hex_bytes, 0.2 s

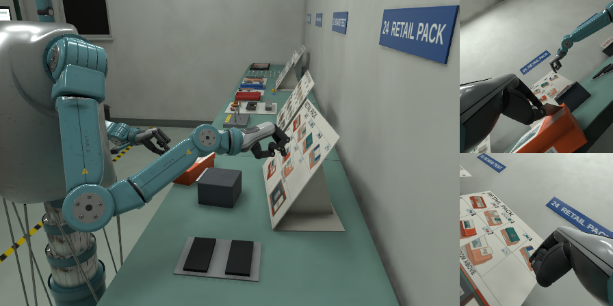R 133 332 839, 68 70 21, 66 -71 26, 0, tips 22 45 81, 17 49 125, 6 43 74. L -217 441 1132, 73 59 -35, -53 81 25, 0, tips 15 -36 124, 17 -49 124, 6 -44 66. Base. Camera 537, 0 37 93, 100 1 0

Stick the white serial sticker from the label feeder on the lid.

9A373872E8248EE54BFFF8008008007FD7F18018008008007FC7A97C1800800800FFF800800800800800800800800800800800800
